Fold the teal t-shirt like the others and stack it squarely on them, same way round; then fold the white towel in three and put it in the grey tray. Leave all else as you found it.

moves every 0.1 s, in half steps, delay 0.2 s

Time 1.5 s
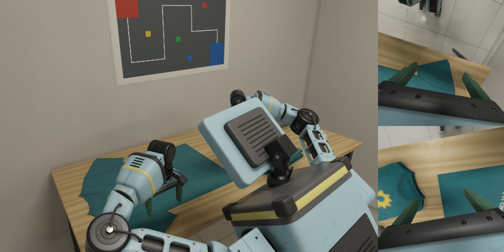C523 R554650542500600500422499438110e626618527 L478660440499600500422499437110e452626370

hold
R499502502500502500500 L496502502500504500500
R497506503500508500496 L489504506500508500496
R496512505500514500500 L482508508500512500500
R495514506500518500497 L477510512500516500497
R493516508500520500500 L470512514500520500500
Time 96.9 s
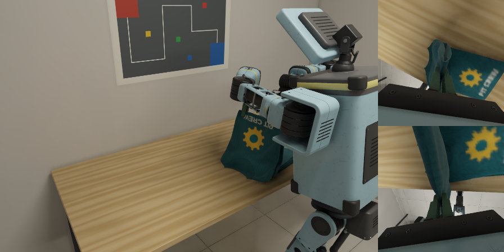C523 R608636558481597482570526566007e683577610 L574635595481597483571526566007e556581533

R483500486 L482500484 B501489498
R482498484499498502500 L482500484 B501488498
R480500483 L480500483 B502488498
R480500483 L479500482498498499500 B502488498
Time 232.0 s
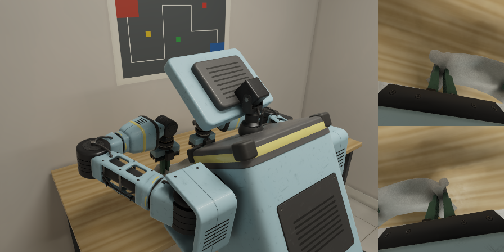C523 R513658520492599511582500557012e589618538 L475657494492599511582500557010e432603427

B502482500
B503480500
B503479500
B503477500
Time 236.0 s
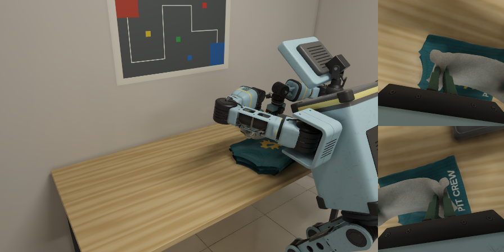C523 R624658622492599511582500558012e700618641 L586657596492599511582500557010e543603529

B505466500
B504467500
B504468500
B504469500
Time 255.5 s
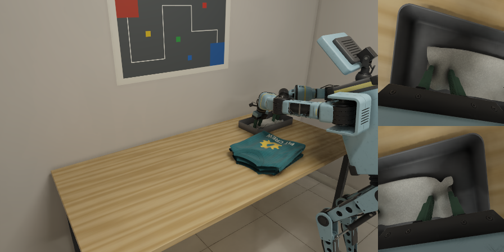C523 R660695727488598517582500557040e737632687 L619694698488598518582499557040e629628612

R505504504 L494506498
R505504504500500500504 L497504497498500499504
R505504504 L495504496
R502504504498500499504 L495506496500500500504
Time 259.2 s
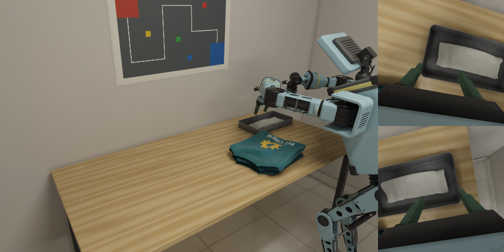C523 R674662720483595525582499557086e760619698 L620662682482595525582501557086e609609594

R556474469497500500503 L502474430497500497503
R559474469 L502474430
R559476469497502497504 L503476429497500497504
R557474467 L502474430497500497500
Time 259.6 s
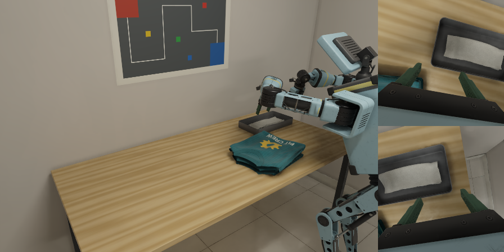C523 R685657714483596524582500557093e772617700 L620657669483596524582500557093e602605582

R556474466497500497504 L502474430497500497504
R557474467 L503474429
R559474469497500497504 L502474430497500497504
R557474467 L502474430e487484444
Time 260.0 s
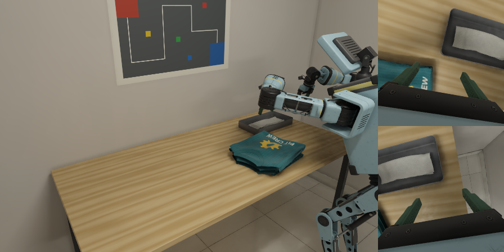C523 R699651706484596523582500557101e782615701 L621650651485596522582500557101e597603569

R556474469496500499503e549484495 L502474430497500497503
R556474469 L502474433
R552476471497500497500 L501476440497500497500
R541482477 L500482450
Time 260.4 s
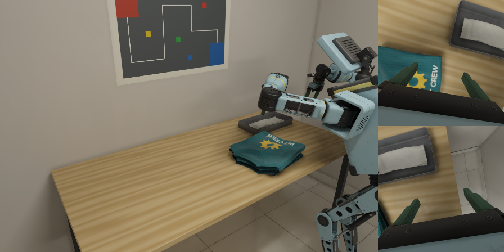C523 R710646700485597521582501557108e793612700 L621645638486597521582500557108e595601555

R527488484 L502486464
R515494492 L502492483
hold
L500502500
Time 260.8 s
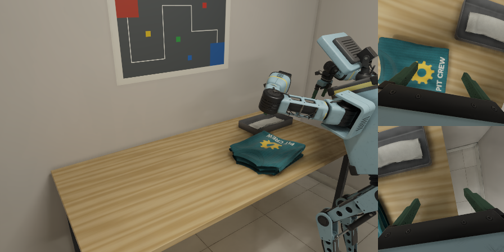C523 R718642695486597520582500557108e799611699 L622641628487597521582499557108e594601549

hold
hold
hold
hold
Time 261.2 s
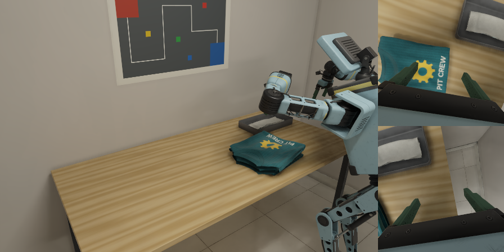C523 R718642695486597520582500557108e799611699 L622641628487597520582499557108e594601549

hold
hold
hold
hold
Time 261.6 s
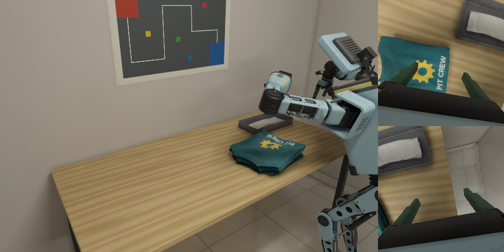C523 R718642695486597520582500557108e799611699 L622642628487597520582499557108e594601549

hold
hold
hold
hold
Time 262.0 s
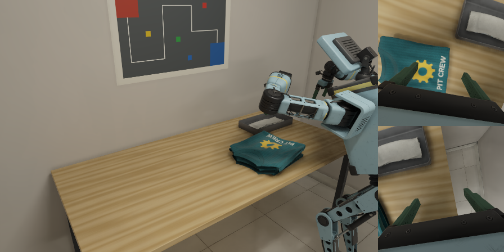C523 R718642695486597520582500557108e799611699 L622642628487597520582499557108e594601549

done
